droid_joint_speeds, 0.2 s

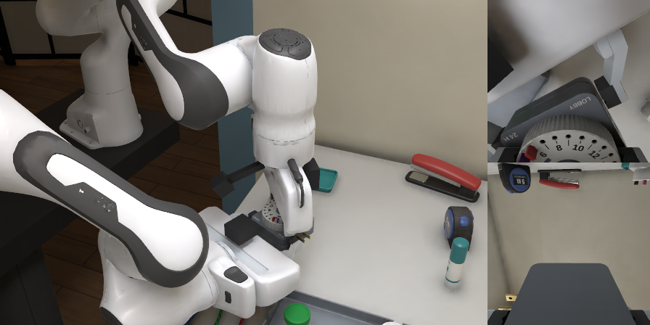R joints 6 45 18 95 112 59 -149, 714 36 132, 28 96 0, -96 28 0, 80. L joints 42 40 -24 79 17 64 59, 720 60 160, 0 0 -100, -69 73 0, 66. Camera 1074 -588 757, -45 69 -56, 85 53 -2

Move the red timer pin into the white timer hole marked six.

[0.00, 0.00, 0.00, 0.00, 0.00, 0.00, 0.00, 0.50, 0.00, 0.00, 0.00, 0.00, 0.00, 0.00, 0.00, 0.30]
